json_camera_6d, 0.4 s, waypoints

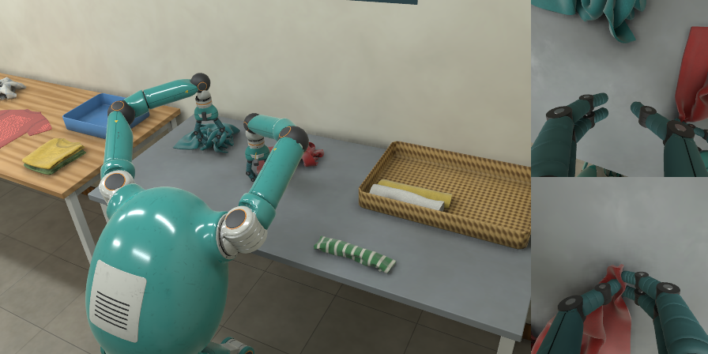R -19 5 1999, 9 82 56, -100 7 5, 0, tips 0 -7 142, 12 9 145, -12 9 145. L -209 -146 2049, 10 82 56, 99 -4 -12, 30, tips 0 24 145, 12 -24 147, -12 -23 146. Base. Camera 1153, -10 -82 -56
{"right": {"position": [-0.019, 0.005, 1.999], "rotation": [0.000, 0.565, -0.825, -0.996, 0.072, 0.049], "gripper": 0.000, "thumb": [0.000, -0.007, 0.142], "index": [0.012, 0.009, 0.145], "middle": [-0.012, 0.009, 0.145]}, "left": {"position": [-0.209, -0.146, 2.049], "rotation": [0.080, -0.572, 0.817, 0.991, -0.040, -0.125], "gripper": 0.030, "thumb": [0.000, 0.024, 0.145], "index": [0.012, -0.024, 0.147], "middle": [-0.012, -0.023, 0.146]}, "base": [0.000, 0.000, 0.000]}

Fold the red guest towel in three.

{"right": {"position": [-0.033, 0.031, 1.962], "rotation": [-0.050, 0.565, -0.823, -0.995, 0.042, 0.089], "gripper": 0.000, "thumb": [0.000, 0.011, 0.132], "index": [0.012, -0.006, 0.138], "middle": [-0.012, -0.007, 0.138]}, "left": {"position": [-0.209, -0.146, 2.049], "rotation": [0.080, -0.572, 0.816, 0.991, -0.040, -0.125], "gripper": 0.031, "thumb": [0.000, 0.024, 0.145], "index": [0.012, -0.023, 0.146], "middle": [-0.012, -0.023, 0.146]}, "base": [0.000, 0.000, 0.000]}
